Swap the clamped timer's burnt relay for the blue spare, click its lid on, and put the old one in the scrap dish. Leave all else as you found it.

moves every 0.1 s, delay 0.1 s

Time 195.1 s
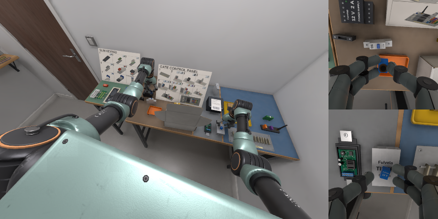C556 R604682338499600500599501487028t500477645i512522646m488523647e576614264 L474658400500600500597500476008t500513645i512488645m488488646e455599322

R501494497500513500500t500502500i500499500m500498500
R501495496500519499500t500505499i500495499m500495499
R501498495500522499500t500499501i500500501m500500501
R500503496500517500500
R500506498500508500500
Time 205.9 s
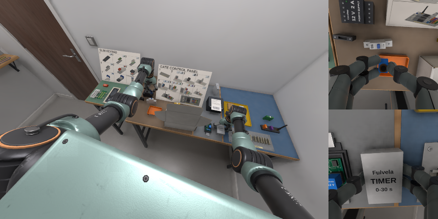C556 R605693338500600500597499477047t500468645i512532646m488532646e577612266 L474658400500600500597500476008t500513645i512488645m488488646e455599322

R497478499
R493473500
R483478503
R472487505500500501500
R464494508
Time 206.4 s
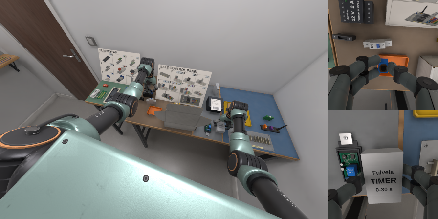C556 R596683340500600500597500477047t500468645i512532646m488532646e572615264 L474658400500600500597500476008t500513645i512488645m488488646e455599322

R462498509
R469500507
R481499503
R491499501
hold
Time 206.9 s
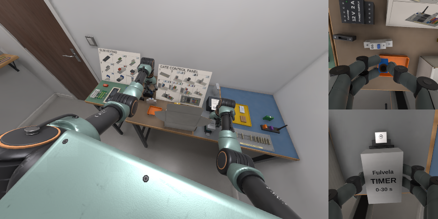C556 R584683343500600500597500477047t500468645i512532646m488532646e564615266 L474658400500600500597500476008t500513645i512488645m488488646e456599322

hold
hold
hold
hold
R500501498
R500504498
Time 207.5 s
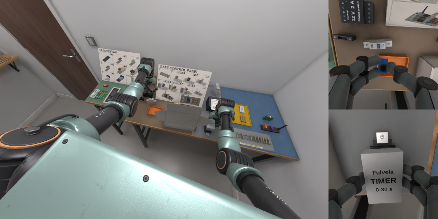C556 R584683343500600500597500477047t500468645i512532646m488532646e564615266 L474658400500600500597500476008t500513645i512488645m488488646e456599322

R500509498500501500500
R500514498
R500515499
R500513499
R500509499
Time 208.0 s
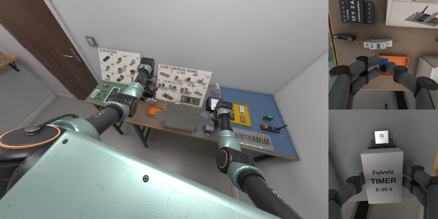C556 R584690343500600500597500476047t500468645i512532646m488532646e565613268 L474658400500600500597500476008t500513645i512488645m488488646e455599322

R500506498
R500504498
R500505498
R500507498
R500509498
